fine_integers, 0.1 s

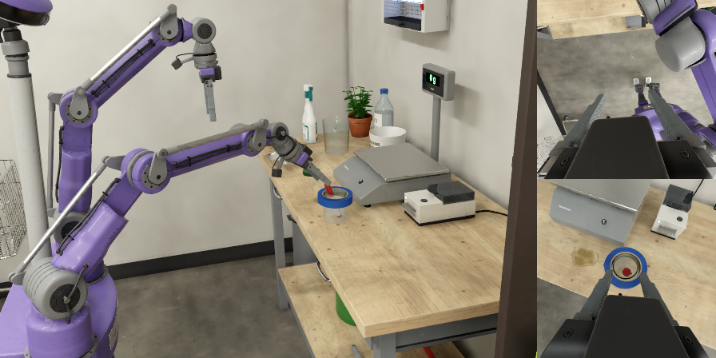R 718 197 152, 64 18 -75, 28 -96 2, 50. L 399 227 395, 0 0 -100, 0 -100 0, 80. Camera 277 -1376 799, 16 92 -36, 98 -20 -7
71836,19713,15234,-28274,-4193,-10798,5008,39893,22658,39531,31406,-7,22,8000

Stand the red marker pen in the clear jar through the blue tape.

69268,19024,18254,-28277,-4192,-10802,5079,39850,22643,39545,31409,-8,30,8000
